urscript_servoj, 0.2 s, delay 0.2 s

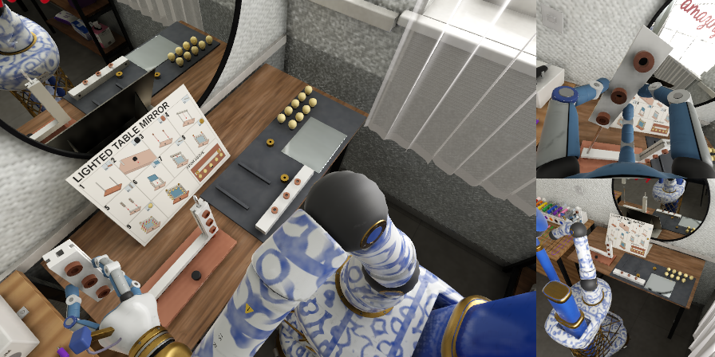R joints -30 24 45 111 -108 87 -137, 472 360 391, 99 -8 -7, -8 -99 -10, 40, tips 0 -34 147, 19 17 144, -19 16 144. Torso joints 469. Base. Camera 171 277 905, 30 -41 -86, -80 -60 0
servoj([-0.5208, 0.4135, 0.7831, 1.9457, -1.8798, 1.5178, -2.3989])
rq_move(183)
set_thumb([0.000, -0.034, 0.147])
set_index([0.019, 0.017, 0.144])
set_middle([-0.019, 0.016, 0.144])
set_torso([0.469])
set_base([0.000, 0.000, 0.0000])

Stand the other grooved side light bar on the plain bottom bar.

servoj([-0.5815, 0.5095, 0.7205, 1.9179, -2.0320, 1.5419, -2.4451])
rq_move(210)
set_thumb([0.000, -0.015, 0.140])
set_index([0.011, 0.005, 0.139])
set_middle([-0.010, 0.006, 0.139])
set_base([0.000, 0.000, -0.0001])
